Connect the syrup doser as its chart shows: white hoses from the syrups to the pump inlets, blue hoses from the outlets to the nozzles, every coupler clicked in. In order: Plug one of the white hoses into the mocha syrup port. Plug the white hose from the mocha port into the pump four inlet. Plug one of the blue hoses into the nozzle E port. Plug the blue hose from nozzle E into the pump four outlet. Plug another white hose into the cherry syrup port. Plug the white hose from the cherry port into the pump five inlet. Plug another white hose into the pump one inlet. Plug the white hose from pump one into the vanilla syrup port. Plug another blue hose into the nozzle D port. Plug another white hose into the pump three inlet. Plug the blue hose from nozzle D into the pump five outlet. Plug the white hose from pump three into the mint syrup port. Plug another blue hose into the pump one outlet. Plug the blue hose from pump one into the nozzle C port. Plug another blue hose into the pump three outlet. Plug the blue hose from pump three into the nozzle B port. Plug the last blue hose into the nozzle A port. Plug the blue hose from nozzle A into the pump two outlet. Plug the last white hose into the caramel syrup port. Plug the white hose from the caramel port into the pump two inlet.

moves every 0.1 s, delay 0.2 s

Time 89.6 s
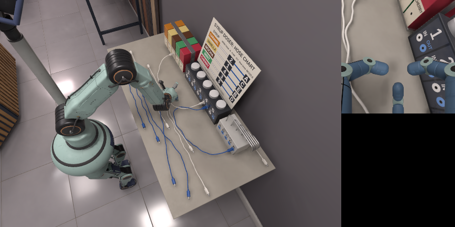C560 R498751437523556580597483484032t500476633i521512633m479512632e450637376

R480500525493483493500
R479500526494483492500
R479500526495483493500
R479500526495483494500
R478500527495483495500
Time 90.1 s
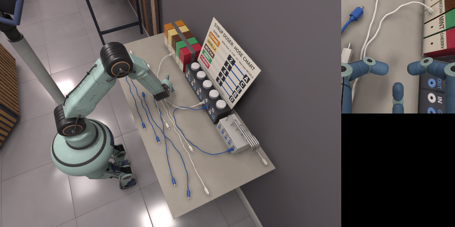C560 R486752451506564577593469518032t500476633i521512633m479512632e446635383

R477501528495482496500
R477502530495481498500
R478503532495482499500
R477505538496482499500
R475508542496484499500
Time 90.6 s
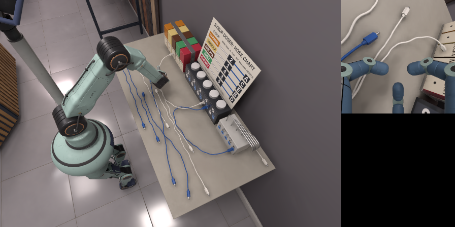C560 R473752465488571570579465550032t500476633i521512633m479512632e442636392

R478511542497489499500
R481512539499494499500
R486511530500497500500
R491508521
R495503511
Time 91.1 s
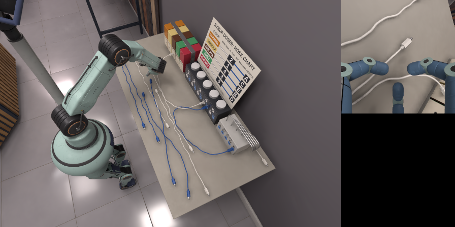C560 R460757486473575560563467570032t500476633i521512633m479512633e438644406

R498501504
hold
hold
R497503506
R493507514
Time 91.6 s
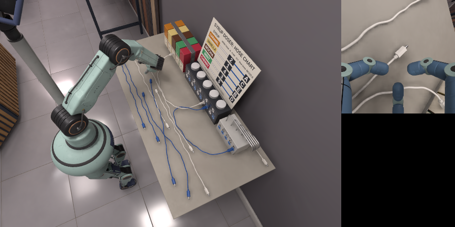C560 R457760491472575560563467571032t500476633i521512633m479512632e437647410

R490511521501500500500
R489513524501499500500
R490516520
R493518514
R496517508
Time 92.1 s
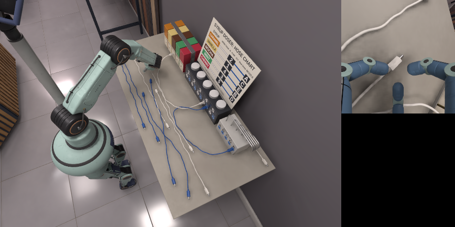C560 R453765500472575560562467571032t500476633i521512633m479512632e436652415

R499513503
R500508500
R500505499t500506500i495497500m505497500
R501505500501500500500t500512500i490494500m510494500
R501505501t500512501i490494500m510494500
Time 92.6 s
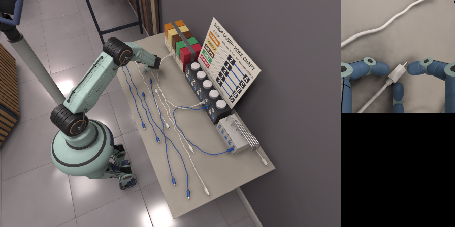C560 R451771503471575560562467571031t500477632i521512633m479512632e436659419

R501505501t500499500i498499499m502499499
Rt500499498i498499497m503497496
Rt500500497i498499497m503496495
Rt500502499i496498497m505495496
Rm504495498
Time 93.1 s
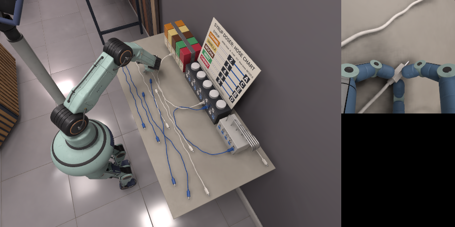C560 R451771503471574560563467571015t500485631i513507631m486509632e436659419

R501501500i498499499
R501496500
R500490500
R500482500i501500501m502496498
R500478500t500501499i502501502m500497499
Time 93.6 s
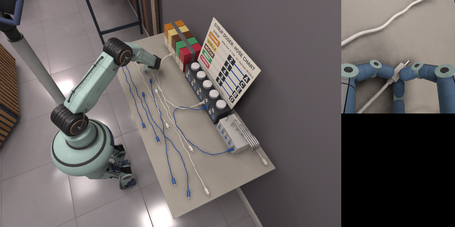C560 R451770503471574560563467571012t500484632i509505629m487509632e436659419

R500479500
R500481500
R500489500
hold
R500500500
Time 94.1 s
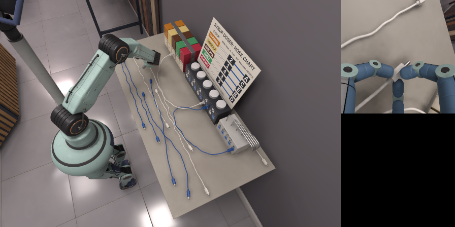C560 R451760503472574561562466570014t500484632i511506631m486508632e434652416

hold
R501499499
R508496494501503501500t500503499m502497499
R516492489502507501500i499500500
R518491488504512501500
R516492489506515502500
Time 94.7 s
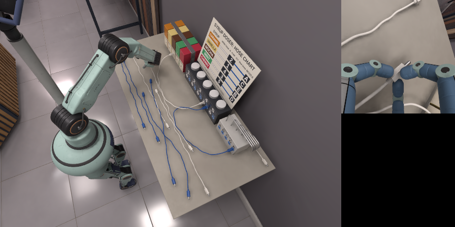C560 R454759502473573562565466568014t500484632i511506631m486508632e434650415

R514494490506517502500
R512494492506517501500
R512495492505517500500
R512496492505518500500
R512497492504518500500
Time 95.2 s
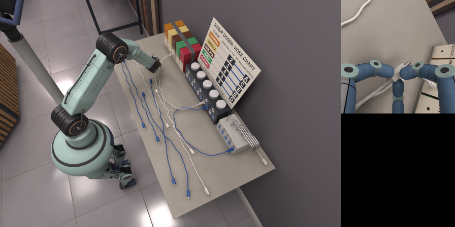C560 R462754497491566575582462543013t500484632i510506631m486508633e435645409

R512496493504518500500t500503498
R513497493503518499500
R513498493502518499500i499499499m503496498
R513498493502519500500t500504498m504496498
R514498494501519500500t500505497i498499498m505495496
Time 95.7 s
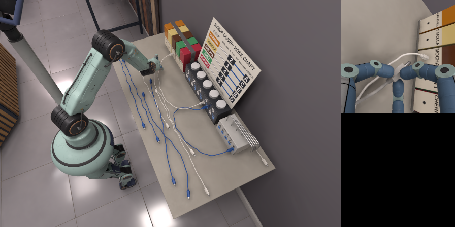C560 R470752493517561578591460511013t500484632i510506631m486508633e433641408

R514499494500519500500t500504497i499499499m504496497
R514499495499518500500t500504497i499499499m505495496
R514500496498518500500t500505497i498499499
R515500496498519501500m506494496
R515501497498519502500t500506496i497499499m507493495
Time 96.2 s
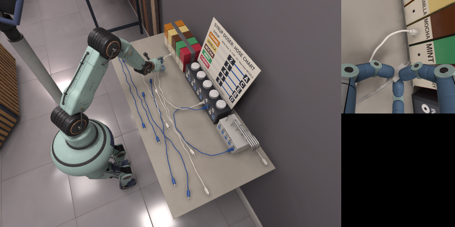C560 R479752490542560568590460480011t500485632i509505629m486508633e429639410

R515502497498518503500i498499499
R514502499497518503500i499499500
R515502499497518503500
R517504500497518504500
R519507502497517504500
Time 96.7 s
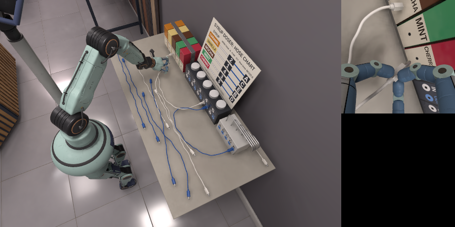C560 R487753488559565547580462453010t500485632i507504628m487508633e426641413

R523512504498513503500
R526518505499509503500t500505496i503502502m504494496
R522518505i502501502m504493496
R515515505t500506496m505492495
R508508502t500505497m504493496
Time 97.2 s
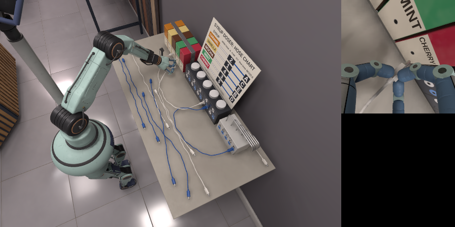C560 R499759489564571530569465437010t500485632i508504629m487508633e428650419

hold
R500500500m503494496
hold
Rt500506496m504493496
R503499502500501499500i499500500
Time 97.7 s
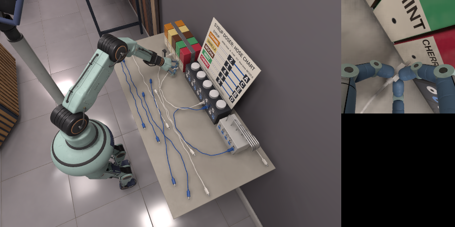C560 R502763490564571530569465437011t500485632i509505630m486508633e431655420

R505498504501501498500
R506500503
R505502501
R504503500
R504502500500500499500
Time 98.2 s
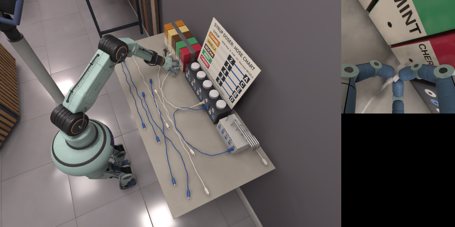C560 R504762491565570530568464436011t500485632i508505630m486508633e431656421

R503500500502500495500
R502497501504500491500i499499500m506493495
R501496501505500489500t500507495i499498499m507493494
R501497501505500489500i500499500m506493495
R501497501504500490500t500504497i502501500m504496497
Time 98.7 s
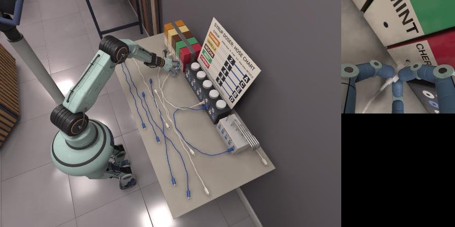C560 R506762492571562533565461434011t500485632i508504629m486508633e432658421

R502498501504501490500i502502501
R503499502503500493500
R504500502502500495500t500505497i499500500m506495496
Rt500506497i498499499m508494495
Rt500506496i497498498m509494494
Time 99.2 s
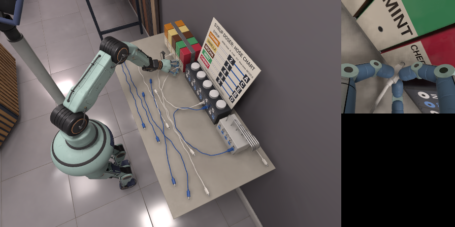C560 R506761492580548537558456431013t500485632i509505630m484508633e431661424

Rt500507496i497498498m510493494
R502500501t500508495i497498497m511493493
hold
R503499502i499499499
R503498502
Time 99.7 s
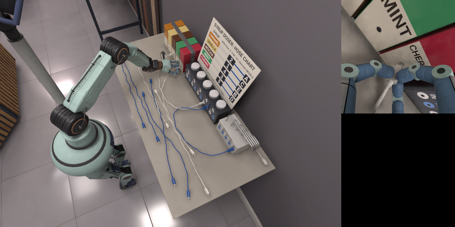C560 R507761492580547537557456431009t500485632i505503627m485508633e431662424

R503498502
R502499501
hold
R502499501
hold
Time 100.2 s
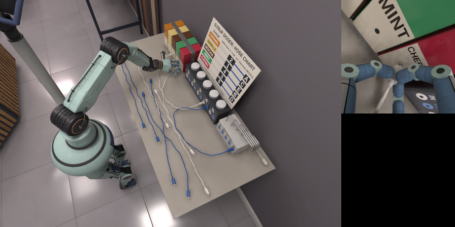C560 R507760493580547537557456431009t500485632i505502627m486509633e431662424

hold
R500500500t500511492i494497496m515488488
R498500500t500511493i493496495m515489489
R498500500t500504498i498499499m505496497
Rt500499500i502501501m499501500
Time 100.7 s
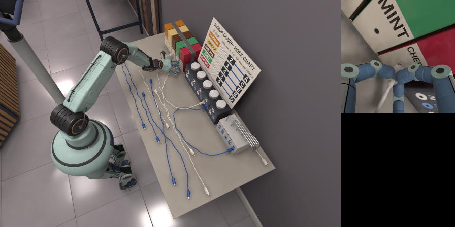C560 R507760493581547537557456431008t500485632i505502627m486509633e431661424

Rt500497499i503502500m497501499
hold
Ri502501500
Rt500501500m499500500
Rt500501500
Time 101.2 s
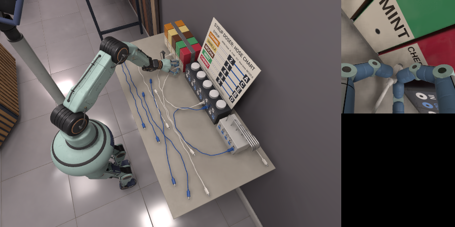C560 R507760493581547537557456431014t500482632i507503626m484510632e431661424

R499500499
R496502498501500499500
R493504497501500497500i504502501m501500500
R493504497501500496500i504503502m501499500
R494504497501501497500t500504501i502502506m504497500
hold
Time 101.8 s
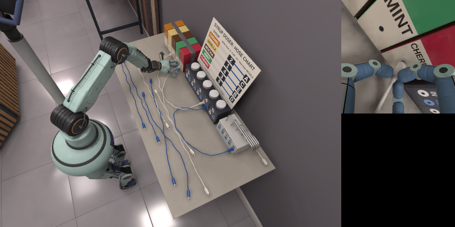C560 R505761492582544537556455431014t500483632i509504627m484510632e430662424

R501500500t500504501m504498500
Rt500503500i501501501m504498500
R502499501t500503498i496498497m504498497
R503498501t500504497i494496496m506497496
R505498502t500505497i493496496m506496496
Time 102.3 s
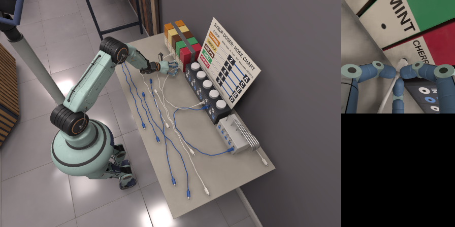C560 R504761491583542537555454430009t500488633i510506633m488507633e430663425

R508499502i492495495m507496496
R511499503t500506496
R513499504t500507496i491495495m508496496
R515499505501500500500t500508495i491495494m509496495
R513499504i490495493m509495495
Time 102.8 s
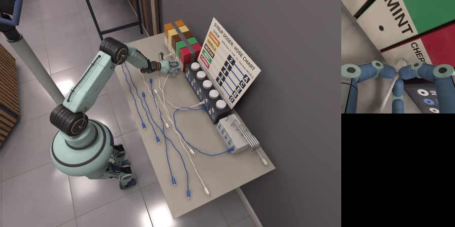C560 R505761492583542537555454430008t500487633i509505632m489506630e430663425

R512497504t500509495m510495495
R512499504t500510495i489495493
R512501504t500511494i489494492m511495494
R512503504i488494492m512494494
R510503503t500512493i487494491m513494493
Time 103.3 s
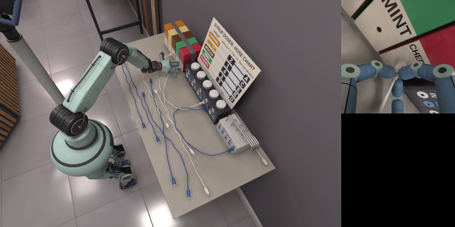C560 R506761492582543538555455430009t500486632i509504631m488505630e431663425

R506502501i487493491
R501501499t500513493i486493490m514493492
R497500498
R495500497t500514491i485492488m515492490
hold
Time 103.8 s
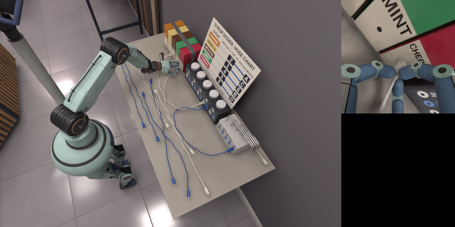C560 R506761492583542538555455430008t500487633i509504631m489506631e431663425

R497501498t500512492i488493492m512493491
Rt500509494i494496498m509495494
Rt500506496i497498500m506496495
Rt500505496i498499500m506497496
Rt500501497i502501501m502499497
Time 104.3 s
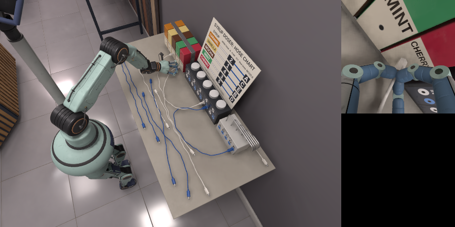C560 R505761491583542537555455430002t500489634i504502629m490506633e430663425

R500498500t500493499i510506503m494503499
R497493498t500487500i516509504m489505500
R494486494i514508503m489506501
R491483483t500493500i509505501
R490482471500501500500m497502500
R491487459499503501500
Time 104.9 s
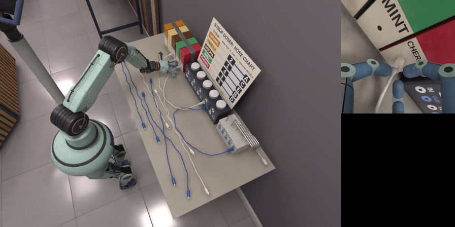C560 R503758490583542537555455430025t500479633i517510633m482510632e429659424

R491492450499506502500
R492495448499511503500
R494496448499515504500
R497498449498518505500
R499499450498519506500
